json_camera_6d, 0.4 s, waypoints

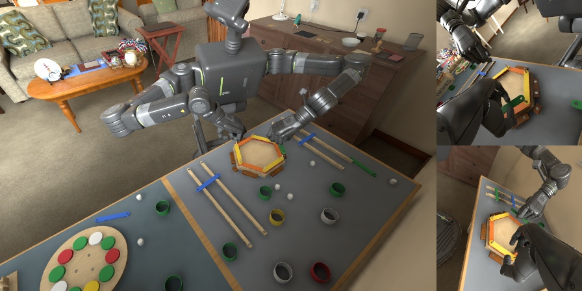R 51 -22 794, 3 71 70, 99 -11 7, 12, tips 17 27 106, 17 67 108, 7 43 74, -10 40 66, -21 39 59. L 239 -14 828, 3 68 73, 100 -8 4, 4, tips 18 -33 107, 18 -59 108, 6 -44 64, -10 -42 57, -22 -41 52. Base. Camera 637, -3 -71 -70
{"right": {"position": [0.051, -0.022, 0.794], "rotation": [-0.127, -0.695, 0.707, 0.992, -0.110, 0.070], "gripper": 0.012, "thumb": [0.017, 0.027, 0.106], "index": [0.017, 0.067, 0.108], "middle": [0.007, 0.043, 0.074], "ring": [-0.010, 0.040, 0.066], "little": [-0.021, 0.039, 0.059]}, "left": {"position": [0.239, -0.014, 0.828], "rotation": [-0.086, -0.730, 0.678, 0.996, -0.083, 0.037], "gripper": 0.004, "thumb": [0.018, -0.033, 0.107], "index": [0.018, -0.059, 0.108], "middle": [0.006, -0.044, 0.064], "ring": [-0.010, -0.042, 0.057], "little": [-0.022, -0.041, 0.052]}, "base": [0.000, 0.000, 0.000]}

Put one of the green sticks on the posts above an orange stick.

{"right": {"position": [0.050, -0.023, 0.794], "rotation": [-0.127, -0.696, 0.707, 0.992, -0.110, 0.069], "gripper": 0.013, "thumb": [0.017, 0.027, 0.106], "index": [0.017, 0.067, 0.108], "middle": [0.007, 0.043, 0.074], "ring": [-0.010, 0.040, 0.066], "little": [-0.022, 0.040, 0.059]}, "left": {"position": [0.239, -0.002, 0.840], "rotation": [-0.086, -0.731, 0.677, 0.996, -0.083, 0.036], "gripper": 0.000, "thumb": [0.018, -0.036, 0.105], "index": [0.019, -0.055, 0.107], "middle": [0.006, -0.044, 0.064], "ring": [-0.010, -0.041, 0.058], "little": [-0.021, -0.041, 0.052]}, "base": [0.000, 0.000, -0.001]}
